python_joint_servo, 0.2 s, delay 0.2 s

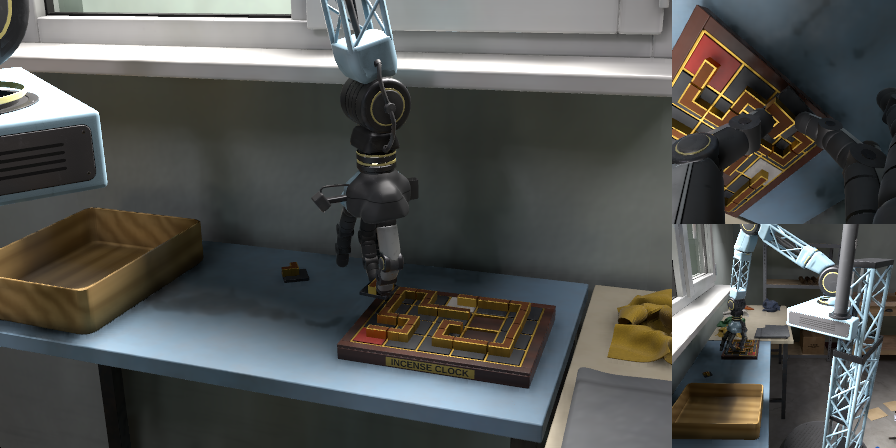R joints -12 55 -3 112 18 12 -84, 639 102 85, 2 2 -100, 23 97 3, 19, tips 0 -22 176, 30 95 176, 0 21 178, -30 94 176. Torso joints 693. Camera -61 -992 624, 47 82 -33, 86 -51 -3
arm.servo_j([-0.207, 0.965, -0.052, 1.950, 0.307, 0.212, -1.460])
arm.gripper.move(0.019)
arm.move_thumb(0.000, -0.022, 0.176)
arm.move_index(0.030, 0.095, 0.176)
arm.move_middle(0.000, 0.021, 0.178)
arm.move_ring(-0.030, 0.094, 0.176)
torso.move(0.693)

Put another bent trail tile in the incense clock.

arm.servo_j([-0.185, 1.002, -0.144, 1.849, 0.515, 0.309, -1.137])
arm.gripper.move(0.005)
arm.move_thumb(0.000, -0.013, 0.172)
arm.move_middle(0.000, 0.007, 0.173)
